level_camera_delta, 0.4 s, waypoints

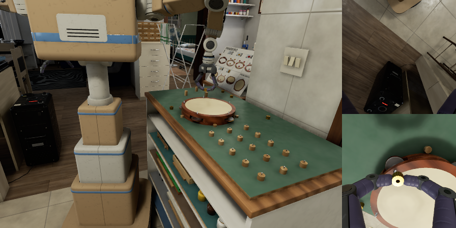R 193 320 1056, 1 100 0, 86 -1 -51, 12, tips 0 -16 130, 0 12 131. L -682 285 1274, 0 100 0, -47 0 -88, 126, tips 0 101 126, 0 -101 129. Base. Camera 1290, 1 40 92, 100 -3 0

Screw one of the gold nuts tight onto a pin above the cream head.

R489500498500489501488t500510494i500485491 L500500500500500500500t500500500i500500499 B500500500
